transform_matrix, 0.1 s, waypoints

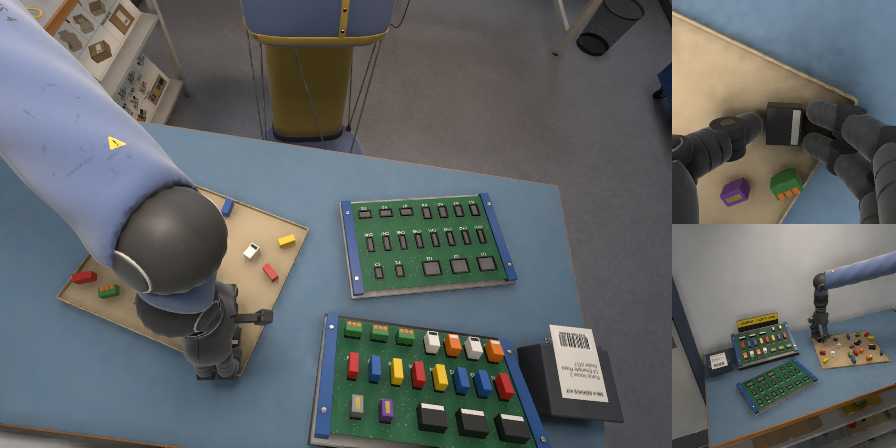R 890 -230 31, 0 0 -100, 99 -11 0, 35, tips 0 -29 176, 15 28 178, -15 28 178. Camera 986 -111 657, -42 13 -90, 12 99 9
matrix: 0.107 0.994 0.004 0.890 0.994 -0.107 -0.002 -0.230 -0.002 0.004 -1.000 0.031; gripper: 0.035; thumb: 0.000 -0.029 0.176; index: 0.015 0.028 0.178; middle: -0.015 0.028 0.178

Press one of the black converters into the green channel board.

matrix: 0.107 0.994 0.007 0.890 0.994 -0.107 -0.002 -0.230 -0.001 0.007 -1.000 0.030; gripper: 0.031; index: 0.015 0.026 0.177; middle: -0.015 0.026 0.177
